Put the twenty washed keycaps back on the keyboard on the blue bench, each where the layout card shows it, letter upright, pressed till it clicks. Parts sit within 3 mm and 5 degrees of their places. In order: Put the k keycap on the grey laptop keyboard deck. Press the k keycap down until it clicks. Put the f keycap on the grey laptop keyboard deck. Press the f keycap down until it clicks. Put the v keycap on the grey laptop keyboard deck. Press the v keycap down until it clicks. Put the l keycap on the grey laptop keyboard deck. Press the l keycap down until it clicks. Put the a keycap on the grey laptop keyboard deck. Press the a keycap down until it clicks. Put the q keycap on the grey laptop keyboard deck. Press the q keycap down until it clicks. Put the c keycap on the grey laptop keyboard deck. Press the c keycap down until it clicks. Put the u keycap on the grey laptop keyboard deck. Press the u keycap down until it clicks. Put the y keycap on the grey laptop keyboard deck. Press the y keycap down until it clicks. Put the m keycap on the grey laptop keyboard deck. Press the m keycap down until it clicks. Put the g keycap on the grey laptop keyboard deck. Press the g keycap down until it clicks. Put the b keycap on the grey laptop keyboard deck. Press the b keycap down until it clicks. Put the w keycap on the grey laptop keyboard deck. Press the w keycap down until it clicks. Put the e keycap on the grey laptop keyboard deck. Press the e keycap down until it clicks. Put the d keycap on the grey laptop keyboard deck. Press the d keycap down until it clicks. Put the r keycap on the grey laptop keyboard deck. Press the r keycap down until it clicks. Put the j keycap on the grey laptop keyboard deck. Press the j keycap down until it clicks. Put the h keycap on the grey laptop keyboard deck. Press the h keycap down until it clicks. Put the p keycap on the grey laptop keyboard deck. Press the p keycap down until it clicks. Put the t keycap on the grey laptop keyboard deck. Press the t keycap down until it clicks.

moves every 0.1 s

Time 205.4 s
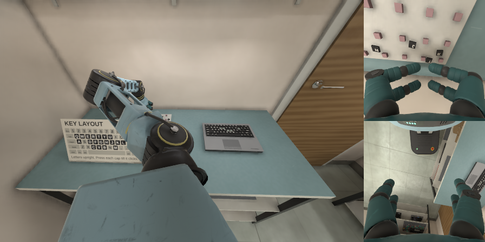C542 R553532238499600500477500597112t519434631i519566631m481566631r481434631e556497165 L429626416496596527401499489012t519514609i519486609m481486609r481514609e437541331 E577542

B472512500
B480509500
hold
hold
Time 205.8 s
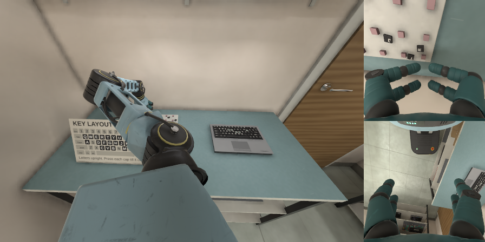C542 R554531238501600499477501597112t519434631i519566631m481566631r481434631e559497164 L432627415498596527401501489012t519514609i519486609m481486609r481514609e440541330 E577542

hold
L502498498
hold
hold
